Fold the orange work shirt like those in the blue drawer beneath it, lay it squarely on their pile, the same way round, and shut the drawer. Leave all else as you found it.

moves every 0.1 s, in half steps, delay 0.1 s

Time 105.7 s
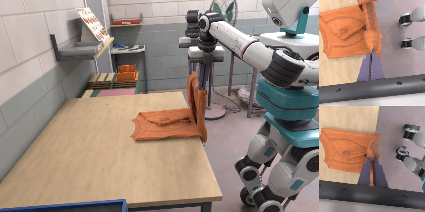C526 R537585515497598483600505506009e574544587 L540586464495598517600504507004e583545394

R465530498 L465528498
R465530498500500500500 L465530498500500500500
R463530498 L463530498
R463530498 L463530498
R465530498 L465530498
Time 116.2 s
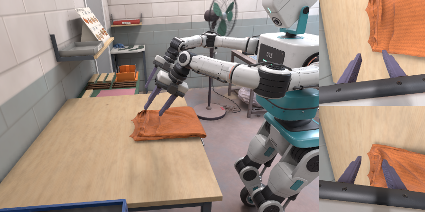C526 R486605517447583481585553496060e572554586 L490605457445583511583553515060e581554396

L504498501 B472500500
R504494499 B461500500
B452500500
B445500500
B440500500
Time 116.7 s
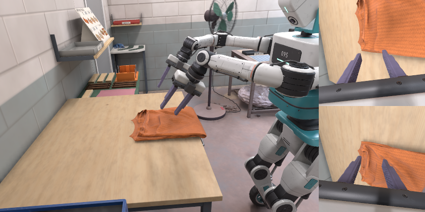C526 R509605518447583481585553496060e595554587 L513605458445583511583553515060e603554398

B437500500
B436500500
B438500500
B442500499
B447500499
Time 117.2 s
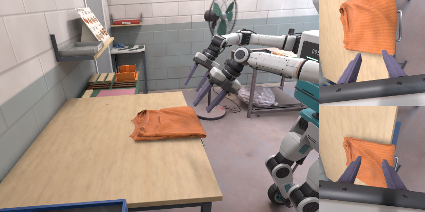C526 R544604521447583481584553496060e630554589 L548604461445583511583553514060e638554400

B455500500
B464500500
B474500500
B485500500
hold
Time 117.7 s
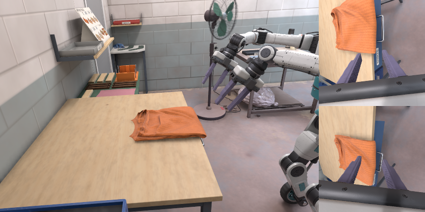C526 R563604522447583481584554496060e648554590 L566604462445583511583554514060e656554401

hold
L497522510499500504478 B500500500
L498542520496500507500
L500560529493498510500
L495570532492498512500
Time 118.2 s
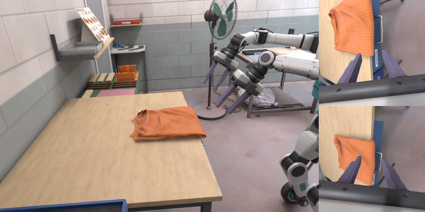C526 R563604522447583482584553496060e648554590 L566611465442581509581557514047e655556402

L497576532492498512500
L498572529494498515500
L497568526494498515500
L495564524492498514500
L493562519492500512500
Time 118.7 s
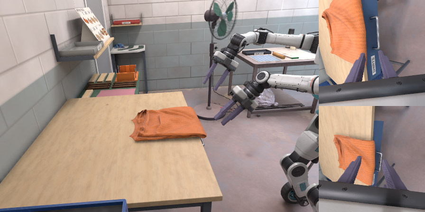C526 R563605522447583482585553496060e648554590 L565631473432573502573568511038e652566409

L489560516493500510500
L484556514493500510500
L477554514493500510500
L471550513495500509500
L469546508495500509500
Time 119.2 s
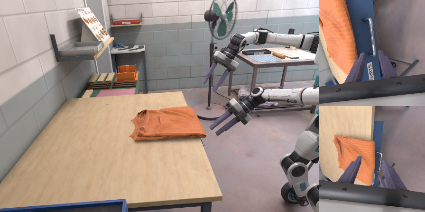C526 R563605522447583482585553496060e648554590 L560647477425566497566575506038e651577419

L474534505496500507500
L482522503496500505500
L492512500
hold
hold
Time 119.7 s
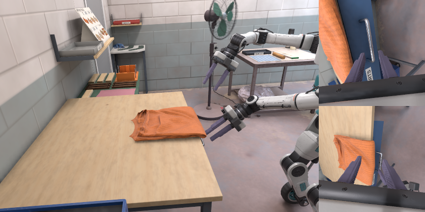C526 R563605522447583482585553496060e648554590 L555654478422562495562579503038e651584427

hold
L496500499
L494504500
L492506500
L492506500
L492506500
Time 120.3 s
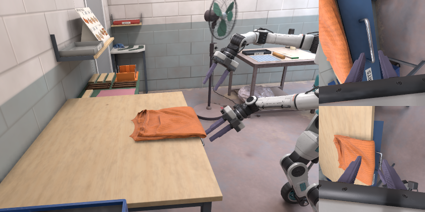C526 R563605522447583482585553496060e648554590 L553655478422562495562579504038e651584429

L491508502
L490508499
L490506499
L492506500
L492506500
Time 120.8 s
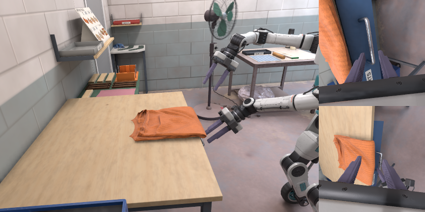C526 R563605522447583482585553496060e648554590 L551657478422562495562579504038e651586432

L492506500
L492506500
L492508500
L492508500
L492506500
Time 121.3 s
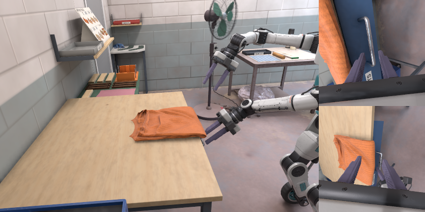C526 R563605522447583482585553496060e648554590 L549659478422562495562579504038e652587434

L490506499
L490506499
L492506500
L492506500
L490506499
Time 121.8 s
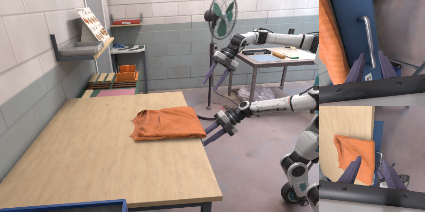C526 R563605522447583482585553496060e648554590 L546661478422562495562579504038e652589438

L492508500
L494506500
L496504499
L498500499499500502500
hold
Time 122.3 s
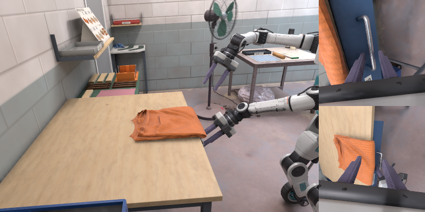C526 R563605522447583482585553496060e648554590 L544662478422562495562579504038e653590441

hold
L500500500500500500462
hold
hold
hold
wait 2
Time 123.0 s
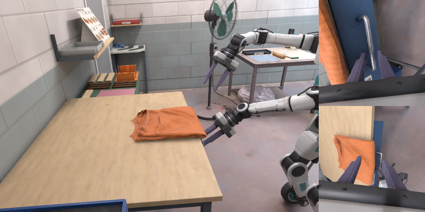C526 R563605522447583482585553496060e648554590 L544662478421561495561579503021e653590441

L498498499
L498498499500500500500
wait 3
L504498499
L510498501
L520498502
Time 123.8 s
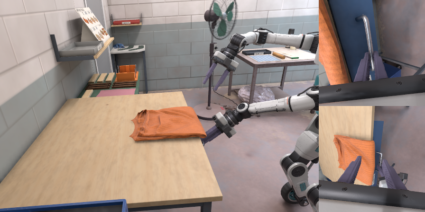C526 R562605522447583482585553496060e648554590 L544662478421561495561579504012e653590440

L532498503
L541498503
L543498502
L545498503
L547498503
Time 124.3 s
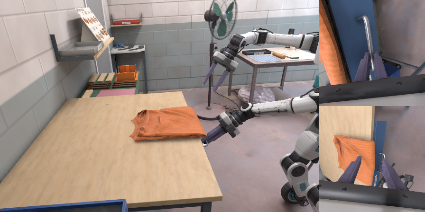C526 R562605522447583481585553496060e648554590 L550662478421561495561579504012e652589434

L549498504
L549498504
L553500505
L555500503
L559500504499500496500
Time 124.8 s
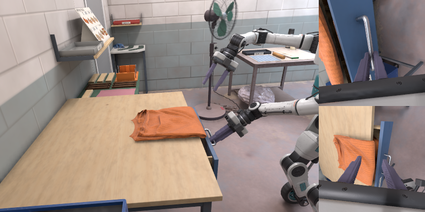C526 R562605522447583481585553496060e648554590 L560662479421561495561579504012e653589426

L561500505
L563500506499500496500
L565500504
L569500505499500496500
L571500506
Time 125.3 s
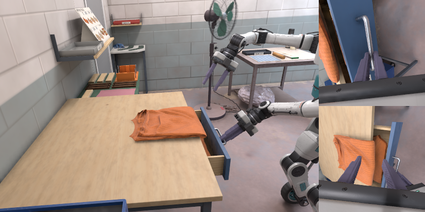C526 R562605522447583481585553496060e648554590 L574662479422562495562579504012e655589419

L573502506500500494500
L575502507
L577502507
L581502507
L583502507500500494500
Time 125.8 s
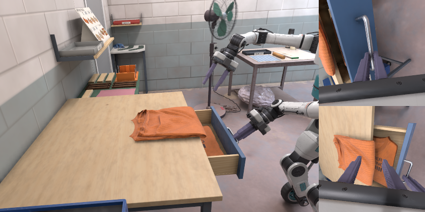C526 R562605522447583481585553496060e648554590 L589662480422563495563578504012e655589416

L585502508
L587502508
L591502509
L593502510500502494500
L595502509
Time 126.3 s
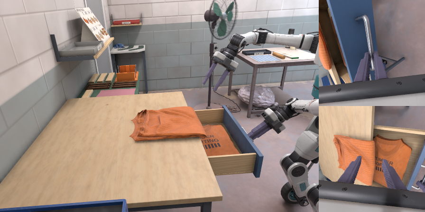C526 R562605522447583481585553496060e648554590 L609662481423564495564577504012e654586418

L599502510500502494500
L597502511
L581504509
L560504509502502494500
L540504507
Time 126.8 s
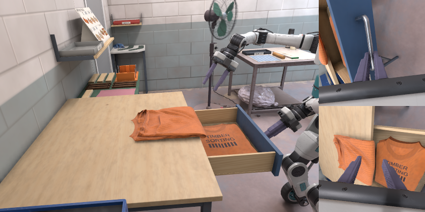C526 R562605522447583482585553496060e648554590 L627662482424565495564576504012e653587423

hold
hold
Le498496508
L523502507
L529502506
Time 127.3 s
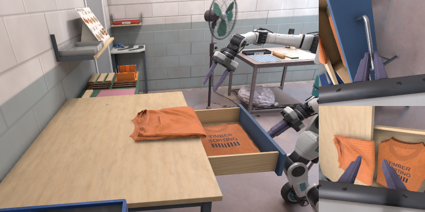C526 R562605522447583482585553496060e648554590 L629662483424565495565576505012e653587424

L531502507
L531502507
L531502507
L533502507
L533502507e499502512
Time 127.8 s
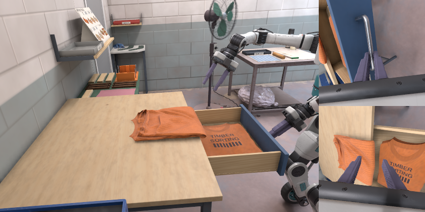C526 R562605522447583482585553496060e648554590 L632662483424565495565576505012e653587425

L531502507e498500514
L531502507e499500512
L531502507e499500512
L531502507e499500512
hold
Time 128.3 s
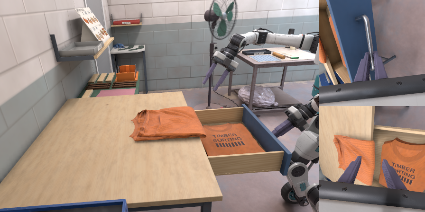C526 R562605522447583482585553496060e648554590 L636662483424565495565576505012e652587428

hold
hold
R500504500501500502510 L519502506501502496528
R498508499501500504500 L519502506500502494533e495490509
R497510497501500504500 L526504505501502484500e494480500
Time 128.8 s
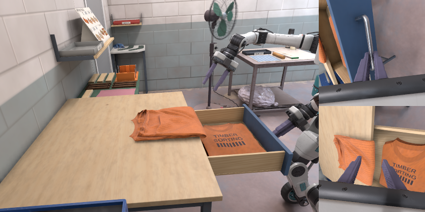C526 R562605522446583482584554496060e648555590 L636662483424565495565576505012e652587428

R498510499501500504500 L529504506501502473500
R498510499503500505500 L529502506502502480500
R496512499503502505500 L508494500
R493516496500500506500 L500486500501500496500
R493516496500500506500 L498472499
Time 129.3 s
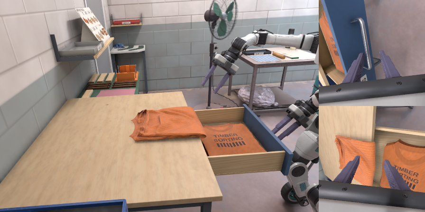C526 R561609521442580483581558496070e648557590 L640662484434575496574567504045e651582426

R492518500502502507500 L498458499499500496500
R492520498504500507500 L498448499
R492522498504500509500 L496444499501500496500
R492520498504502509500 L496442499501500496500
R492520498502502507500 L488438497
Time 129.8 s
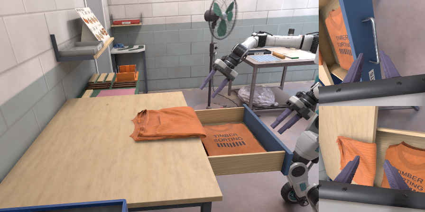C526 R559614521437576485577563497070e648559590 L640650484436577497577564505045e650575423

R491520495502500507500 L477434493
R490520497504500509500 L458432488499500504500
R492520498504500509500 L442432479498500506525
R492522498502500509500 L430446476500500506500
R493522496502502509500 L426466475500500506500
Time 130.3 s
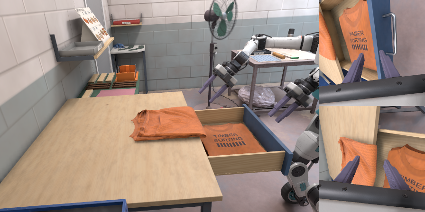C526 R557619520431571488572569499070e647563589 L631632481435576496576565504045e651562414

R493520496504502507500 L422484474502502507500
R492520498504500507500 L418494474505506510500
R490520497502500509500 L412502473505508512500e522498452
R490520497502500509500 L406504471505508512500e522502460
R492522498504502507500e496512491 L403502470507506510500e519504462
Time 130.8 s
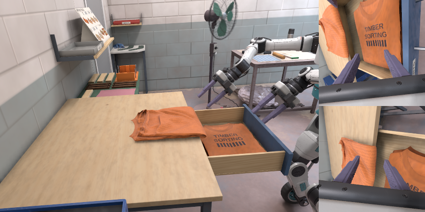C526 R554625519425566490566575500070e646567587 L608627473430571501571570504070e656558401

R492520498504502507500 L400502471507506510500e517510470
R493518496502500509500 L403504474505506512500e509510484
R495524496502500509500 L410508480505508510500
R492516498502500509500 L414508488505506510500
R495516496502500507500 L421510492505504510500
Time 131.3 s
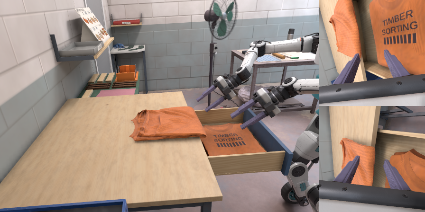C526 R552632518420559493559580502070e646572584 L579628466423563510563577503070e660561395

R494512498 L428518498504506507500
R496512499501502502500 L432524499502504507500
R496510499503500505500 L435532502502504507500e485528529
R496510499 L439536501504504507500e485528531
R496508499501500504500 L455530504e491526523
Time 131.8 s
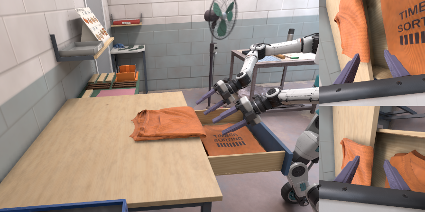C526 R551635518417556494556583503070e646575582 L559635464419557514558581503070e656568401

R498508499 L472522504501502502500e492522521
L487510502
R500502500 L497504503
hold
hold
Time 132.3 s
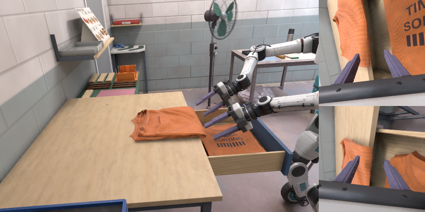C526 R550636518416554494554584503070e646576581 L553639465418555516556583503070e655571404

hold
hold
hold
R500498500
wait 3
R492502500 L492498498
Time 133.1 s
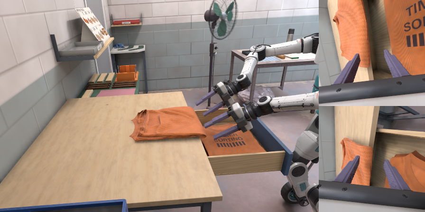C526 R550636518416554494554584503070e646576581 L553639465418555516556583503070e655571404

R482504499502502501500 L483496495501500502500
R474506497 L474496495
R470508496 L471496494499500502500
R469504499 L468496495499500504500
R469500499 L470496497
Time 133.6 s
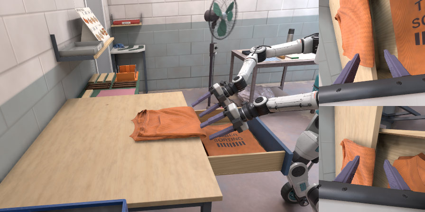C526 R543638517416554496554584504070e644577576 L546637463417553516554584503070e654571407

R468498497 L470498497
R470498497 L470498497
R475498499 L476498497
R482496499 L482496499
R490492499 L490492499
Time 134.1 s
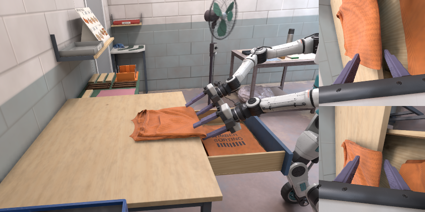C526 R536637517416554495554584504070e643577571 L539637463417553516554584503070e652572412

R496488499 L498488499
R500486500 L500488500
R500488500 L500490500
L500494500
hold
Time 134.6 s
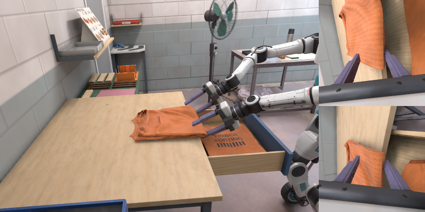C526 R535634517416554495554584504070e643576571 L539634463417553516554584503070e652570412

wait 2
R500494500 L500494500500498500497
R500490500498500499492 L498490499
R499488502 L498490501
R499492502500500500482 L499494502500500500485
R500498500
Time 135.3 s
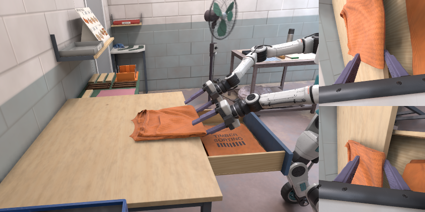C526 R535632517416554495554584503070e643575571 L538633463417553515554584504067e652569412

R500504500500500500490 L501502498500500500490
R502506501 L502506501
R504508501500500500490 L504508501500500500490
R504510499 L504508501
R504510499500500500490 L504510499500500500490e500498500
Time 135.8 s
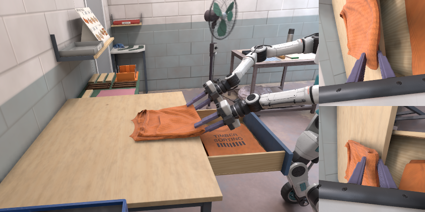C526 R536634517416554495554584503032e643576572 L539633463417553515554584504031e652570412

R506510500 L506510500e501500498
R506510502500500500490 L506508502500500500490
R506508502500500500490 L506510500500500500490
R506508502500500500494 L506510500500500500494
R504506501500500500494 L504508501500500500494
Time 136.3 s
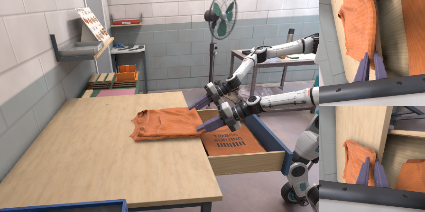C526 R537636517416554495554584503013e643577572 L541636463417553515554584504013e652571411

R504506499500500500494 L504506501500500500494
hold
R500502500500500500495
R500502500500500500495 L500502500501500498495
R500502500500500500495 L500502500501500498495
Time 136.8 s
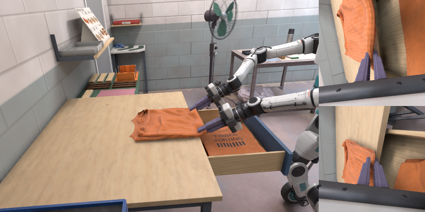C526 R538637517416554495554584503009e643578573 L541637463416553515554584504009e652571411

L500500500500500500495
hold
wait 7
L500502500
R500498500 L500500500
R500494500499500498500 L500494500501502498500
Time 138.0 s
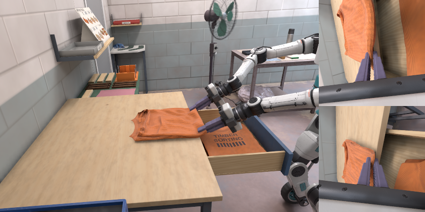C526 R538637517416554495554584503009e644578573 L541637463416553515554584504008e652571411

R498486499499500496500 L498484499
R498476499 L498476499499500498500
R496468499501500496500 L498470499499500496500
R496464499 L496466499
R496462499501500498500 L496464499501500498500
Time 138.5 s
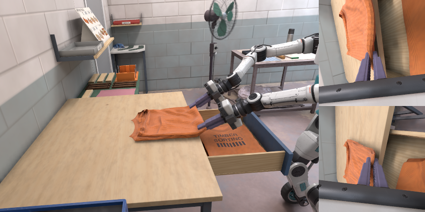C526 R537632517417556495556583503008e643574573 L541632463418555516556583503008e652566411

R496462501501500496500e498470501 L496462501501500496500
R496458501499500496500e498466501 L496458501499500496500
R496456499499500496500 L496454501499500496500
R496456501501500496500 L496454499
R496454501501500496500 L496454499501500496500e501466504
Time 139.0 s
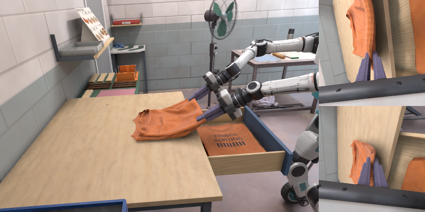C526 R536619517420559495559581503008e642565573 L539620463420558516559581504008e652556411

R496452499 L496454499e503464505
R498454499501500498500 L498452501499500498500
R498452499501500498500 L500454500499500498500
R498452499501500498500 L498452499501500498500
R498452499501500498500 L498450499501500498500
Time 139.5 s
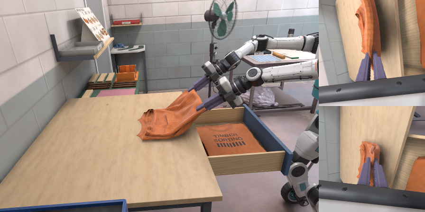C526 R535606517421561495561579504008e642559573 L539607463422560516561579503008e653548412

R498450499501500498500 L498448499501500498500
R498450501 L498450499501500498500
R498450501499500498500 L498450499501500498500
R499450502 L500452500
R499450502501500498500 L500450500499500498500
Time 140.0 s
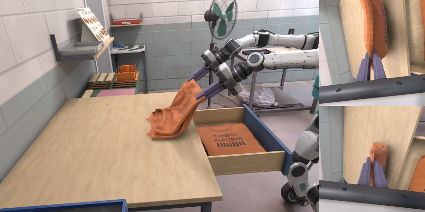C526 R535593517423563494563578504008e642552571 L538593463423561517563578504008e654542412

R500452500 L500452500
R500452500501502498500 L498452499501500498500
R500454500 L500454500501500498500
R500454500501500498500 L500454500501500498500
R500456500 L500456500
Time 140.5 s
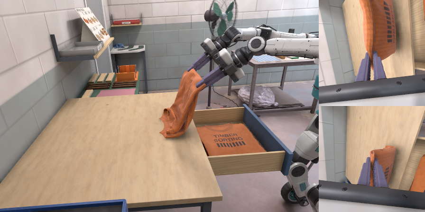C526 R535579517424564495564576504008e643546568 L538580463424563517565576504008e655538414

R500456500501500498500 L500456500501500498500
R500458500 L500458500
R502458501 L502458501
R502460501501500498500 L502460501
R502460501 L502460499501500498500
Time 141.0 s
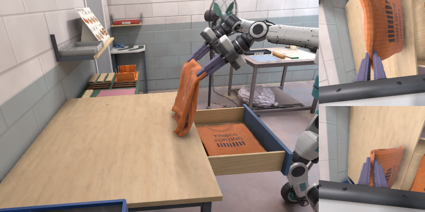C526 R535568517425566495566575504008e643541564 L539568463425564517565576504008e655534417

R502460499 L502460501
R502462501 L502460501
R502460501501500498500 L504462501498498499500
R504462501 L502462499
R504468501 L502468499501500498500
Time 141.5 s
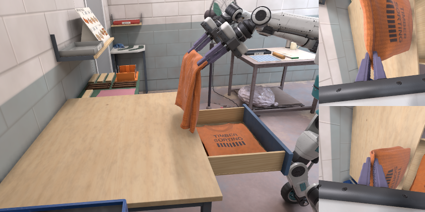C526 R536557517426567495567574505008e645535559 L539557463426565516567575504008e656531422

R502476501 L502476501
R500486500 L500484500
R500492500
hold
hold
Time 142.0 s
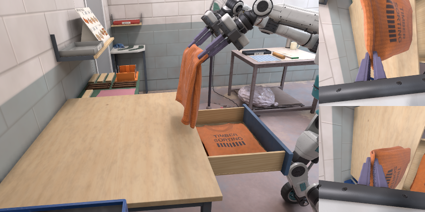C526 R536552517426567495567574504008e645534557 L539552463427566517567574504008e656530424

hold
hold
R500500500499500498500
hold
R500500500500500500500
hold
